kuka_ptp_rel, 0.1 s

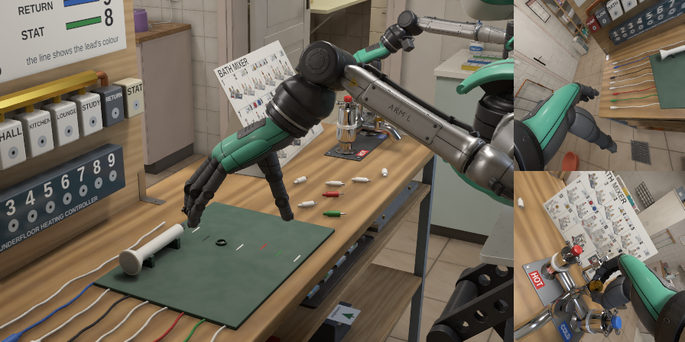R joints 93 78 -87 62 115 -55 -55, 553 -577 161, 16 -11 -98, 88 46 9, 19, tips 14 29 124, 24 63 126, 6 64 125, -10 40 64, -21 40 58. L joints 101 121 -69 130 82 -81 36, 312 493 273, 1 0 -100, -88 -47 -1, 96, tips 15 12 123, 21 -106 124, 4 -106 125, -13 -107 122, -28 -104 102. Torso joints 274. Base. Camera -101 1195 648, 45 -81 -36, -88 -48 0

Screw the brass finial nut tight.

R: PTP_REL {A1 0.70, A2 2.01, A3 -1.08, A4 5.74, A5 -9.75, A6 3.51, A7 14.87}
R: GRIP(4.1)
R: SET_thumb({thumb_x -0.2, thumb_y 1.4, thumb_z 0.5})
R: SET_index({index_x -0.9, index_y -2.5, index_z -0.5})
R: SET_middle({middle_x 0.1, middle_y -1.4, middle_z 0.2})
R: SET_ring({ring_x 0.0, ring_y 0.0, ring_z -1.2})
